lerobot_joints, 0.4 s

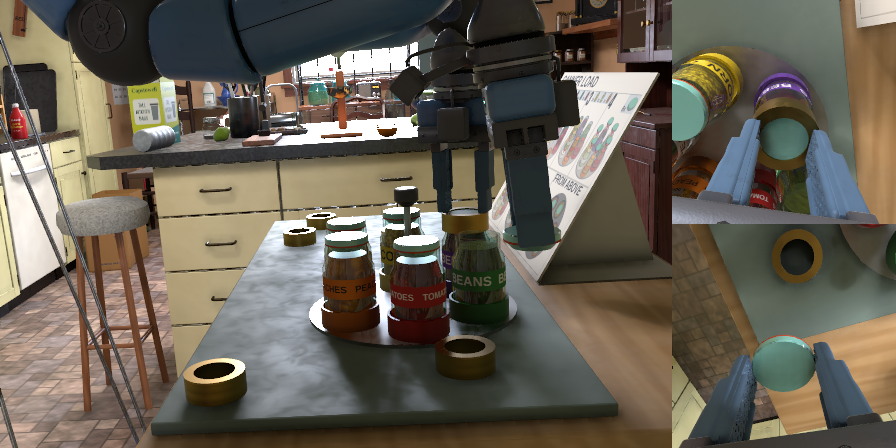R joints 7 34 69 0 -97 0, 646 -283 155, 10 -1 -99, 12 99 0, 47. L joints -24 45 45 0 -90 -89, 623 -31 130, 0 0 -100, 92 -39 0, 38. Torso joints 816. Base. Camera 511 -882 290, -5 98 -20, 100 4 -7
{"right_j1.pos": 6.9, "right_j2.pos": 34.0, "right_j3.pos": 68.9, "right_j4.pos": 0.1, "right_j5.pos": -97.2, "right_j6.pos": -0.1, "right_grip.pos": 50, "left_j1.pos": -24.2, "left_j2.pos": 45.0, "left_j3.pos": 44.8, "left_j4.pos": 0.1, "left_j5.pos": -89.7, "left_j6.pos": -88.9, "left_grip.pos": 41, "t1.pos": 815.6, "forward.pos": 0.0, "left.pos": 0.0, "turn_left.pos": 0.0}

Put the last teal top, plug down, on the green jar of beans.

{"right_j1.pos": 6.8, "right_j2.pos": 33.9, "right_j3.pos": 69.1, "right_j4.pos": 0.1, "right_j5.pos": -97.0, "right_j6.pos": -0.1, "right_grip.pos": 45, "left_j1.pos": -24.2, "left_j2.pos": 46.4, "left_j3.pos": 37.8, "left_j4.pos": 0.1, "left_j5.pos": -84.2, "left_j6.pos": -135.7, "left_grip.pos": 41, "t1.pos": 814.0, "forward.pos": 0.0, "left.pos": 0.0, "turn_left.pos": 0.0}
